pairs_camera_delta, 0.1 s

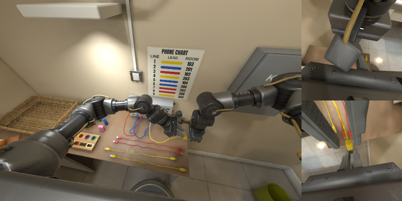R 233 223 599, 1 70 72, 17 -71 69, 10. L 178 185 577, 74 56 38, -21 72 -66, 25. Base. Camera 1571, 0 -70 -72

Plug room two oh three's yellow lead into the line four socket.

R: position x=+0 y=+0 z=+0 grip=-10 | L: position x=+15 y=+22 z=+18 rotation rx=-2.0 ry=-0.7 rz=-2.8
